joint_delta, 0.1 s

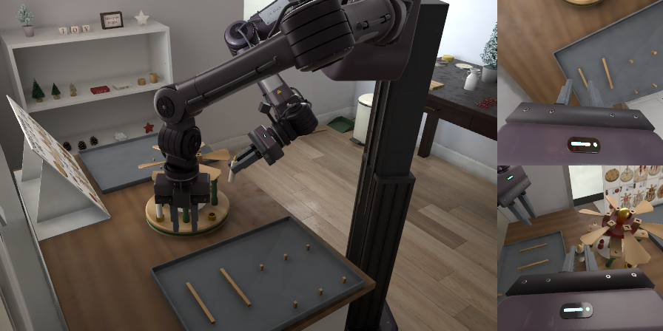R joints 63 -7 -128 97 40 -91 -99, 369 169 203, 83 21 -52, 25 -97 1, 15. L joints 99 55 -129 90 -58 5 -146, 484 363 169, 0 0 -100, -100 1 0, 28. Torso joints 904. Base. Camera 410 1108 747, -7 -86 -50, -100 7 2

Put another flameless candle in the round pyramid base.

R433489461405540565486486 L498499500498502500499500 T501 B500500500
